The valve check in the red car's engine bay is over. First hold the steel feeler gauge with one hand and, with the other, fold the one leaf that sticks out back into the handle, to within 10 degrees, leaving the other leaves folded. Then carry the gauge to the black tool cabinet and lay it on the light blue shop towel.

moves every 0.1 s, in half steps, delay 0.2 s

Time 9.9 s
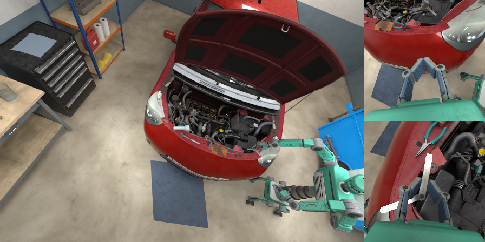C560 R773875383443582493487499599015e873784373 L793857292477557579596500528000e855756245

R510470395500490500500 L539516573503500503500e488512511
R512470396500492500500 L540514574504502501500e487516516
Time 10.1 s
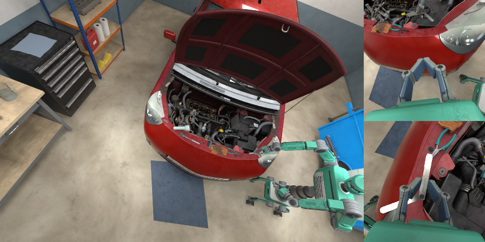C560 R774872371443582491484499599015e874780368 L796859299477556580596500528000e854756245

R511470398500492500500 L539516570e488520518
R509472407500492500500 L532514562503500503500e486520514
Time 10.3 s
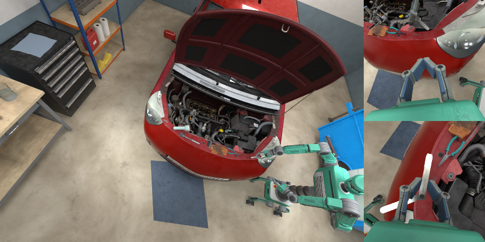C560 R774869360444582490481499598015e875776362 L801861307477555580596500528000e854757246

R508478427498494499500 L526508547e482516506
R506484451 L519504531503500500500e488512506
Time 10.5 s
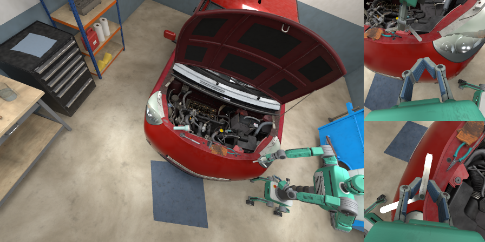C560 R775866349444582488478499597015e876773354 L804863315477554581596500527000e853759248

R505490475499498502500 L510500516e493510505
hold
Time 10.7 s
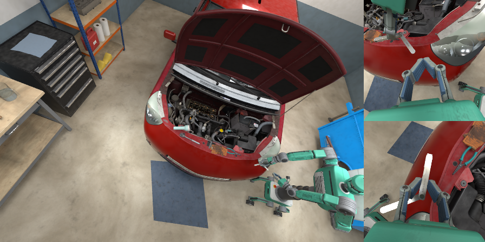C560 R776864342445582487476499597015e877772349 L807864319476553581596500528000e852760249

R502496501
hold
